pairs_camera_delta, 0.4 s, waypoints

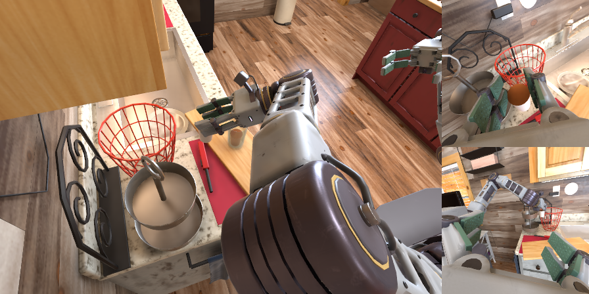R 485 -199 630, -82 49 -31, -52 -38 76, 112. L -37 -69 617, -90 24 36, 2 -81 59, 42. Camera 742, 4 -59 -81

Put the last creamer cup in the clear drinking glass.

R: position x=+0 y=-1 z=+0 rotation rx=+0.0 ry=+0.0 rz=+0.1 | L: position x=+88 y=-60 z=+109 rotation rx=-0.5 ry=+16.8 rz=+22.7 grip=-5
